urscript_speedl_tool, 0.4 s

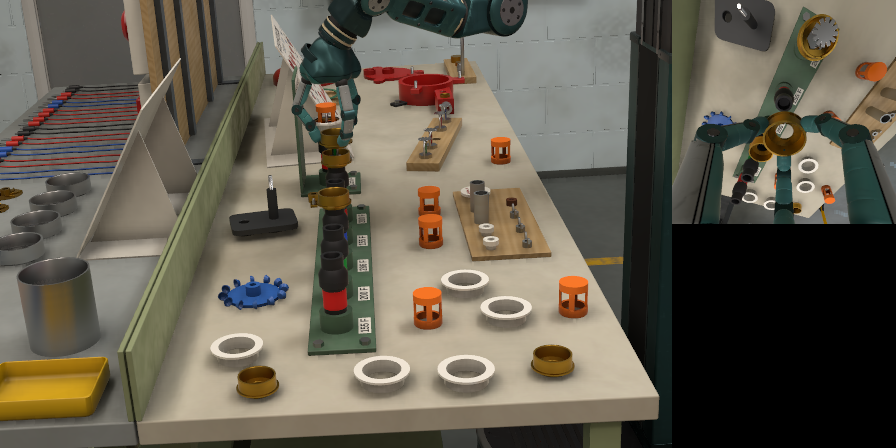R -33 462 1651, 0 100 0, 100 0 -10, 44, tips 0 -29 152, 27 16 152, -26 15 152. Base. Camera 668, -2 35 94, 100 7 0

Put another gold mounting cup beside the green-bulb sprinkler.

speedl(in_tool([0.012, -0.008, 0.039, 0.00, 0.00, 0.00]), a=5)
rq_move(205)
set_thumb([0.000, 0.000, 0.000])
set_index([0.000, 0.000, 0.000])
set_middle([0.000, 0.000, 0.000])
set_base([0.000, 0.000, 0.000])
